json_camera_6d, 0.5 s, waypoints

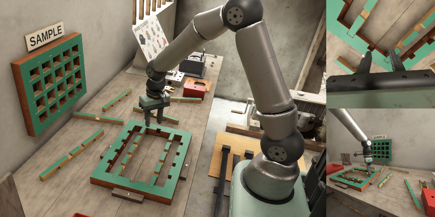R -38 53 1068, -7 85 52, -87 21 -46, 40. Camera 690, 7 -84 -53
{"arm": {"position": [-0.038, 0.053, 1.068], "rotation": [0.495, 0.485, -0.721, -0.866, 0.206, -0.456], "gripper": 0.040}}

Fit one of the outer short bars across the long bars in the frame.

{"arm": {"position": [-0.057, -0.022, 1.200], "rotation": [0.903, 0.281, -0.326, -0.424, 0.452, -0.785], "gripper": 0.040}}
